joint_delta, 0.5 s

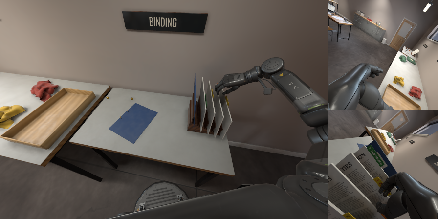R joints 49 69 -36 78 -67 73 100, 493 -420 1063, 32 7 -94, 26 95 16, 20, tips 15 29 124, 23 65 125, 6 64 125, -10 40 66, -22 39 60. L joints 51 130 -1 139 -97 100 -24, 235 466 1393, 84 28 -47, 34 -94 6, 96, tips 15 12 123, 21 -106 124, 4 -106 125, -13 -107 122, -28 -104 102. Torso joints 373. Base. Head -10 48. Camera 68 -14 1463, 66 -12 -74, -17 -98 0

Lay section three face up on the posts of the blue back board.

R442491495476513458440499t500500500i500500500m500500500r500500500l500500500 B500500500
